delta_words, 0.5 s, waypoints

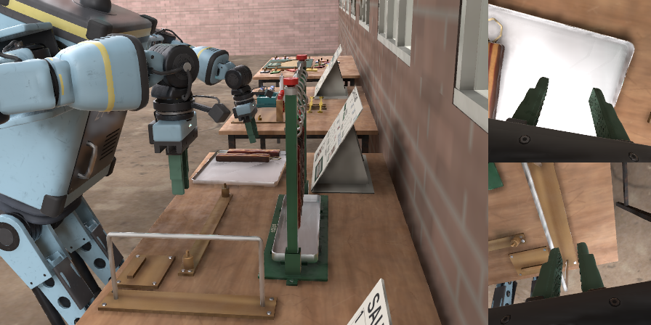R -123 304 887, 0 100 0, -15 0 -99, 20. L 17 440 1756, 21 98 -2, -18 2 -98, 51. Base. Camera 576, -1 29 96, 100 4 0

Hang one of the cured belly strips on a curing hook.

R right 0 L left 26 down 19 away 140 tipaway 4 tipleft 24 B500500500
